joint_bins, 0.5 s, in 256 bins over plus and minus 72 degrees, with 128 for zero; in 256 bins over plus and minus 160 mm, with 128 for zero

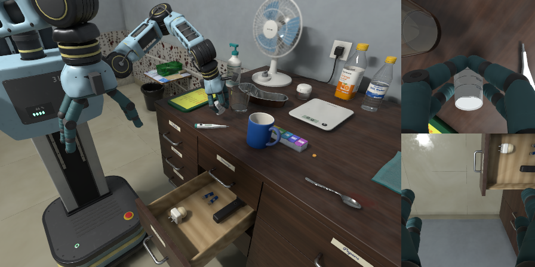R joints 131 -13 -123 37 -34 102 133, 504 36 977, 0 0 -100, 0 100 0, 112, tips 19 -66 131, 19 66 131, -19 66 131, -19 -66 131. L joints 24 122 -28 121 -86 75 -37, 358 511 818, 10 35 -93, 58 -78 -23, 0, tips 19 6 131, 19 -7 131, -19 -23 131, -19 25 131. Torso joints 465. Camera 921 -56 1222, -64 53 -56, 63 77 0

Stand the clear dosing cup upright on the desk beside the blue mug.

128 128 128 128 128 128 128 255 128 128 128 128 128 128 128 128 128 128 128 128 121 133 132 145 100 129 180 0 128 128 128 128 128 128 128 128 128 128 128 128 128
